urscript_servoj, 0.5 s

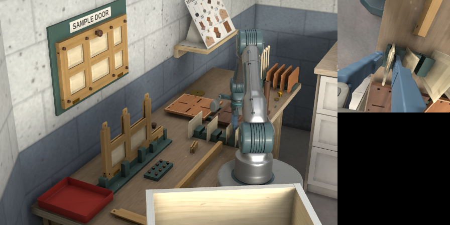R joints 62 38 109 -1 33 30, 272 -464 79, -1 0 -100, 100 -2 -1, 24. Torso joints 136. Base. Camera -509 1792 1310, 41 -80 -43, -89 -45 0
servoj([1.0875, 0.6576, 1.8963, -0.0148, 0.5845, 0.5181])
rq_move(187)
set_torso([0.136])
set_base([0.000, 0.000, 0.0000])

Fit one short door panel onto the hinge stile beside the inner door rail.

servoj([1.0914, 0.6729, 1.9014, -0.0158, 0.5633, 0.5155])
rq_move(255)
set_base([0.000, 0.000, 0.0003])
